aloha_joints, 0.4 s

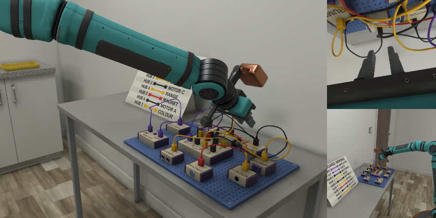R joints 59 13 99 -135 -32 119, 563 -686 894, 65 -37 -67, 50 87 0, 27. Camera -285 -760 1199, 88 35 -31, 37 -93 0
[1.036, 0.219, 1.736, -2.358, -0.550, 2.078, 0.24]

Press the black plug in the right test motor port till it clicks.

[1.092, 0.092, 1.748, -2.435, -0.671, 2.149, 0.50]
